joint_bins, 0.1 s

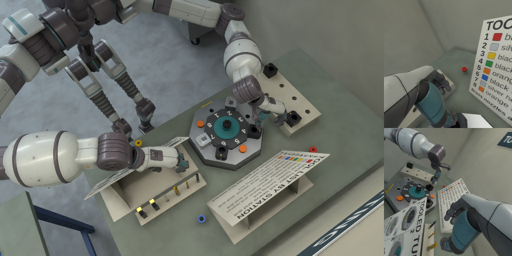R joints 135 55 -108 109 98 -47 3, 716 -157 291, 1 0 -100, 64 77 1, 46, tips 21 25 153, 34 91 155, 9 91 155. L joints 88 42 -60 95 35 -103 99, 832 282 148, 7 -10 -99, -52 -85 5, 58, tips 21 -18 153, 34 -97 155, 9 -97 154. Torso joints 453. Base. Camera 1031 -276 1164, -37 28 -89, 71 70 -7

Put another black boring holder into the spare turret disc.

128 128 128 128 128 128 128 98 128 128 128 128 128 128 128 128 128 131 127 127 117 126 125 128 126 128 128 128 128 128 128 128 128 128 128 128 128 128
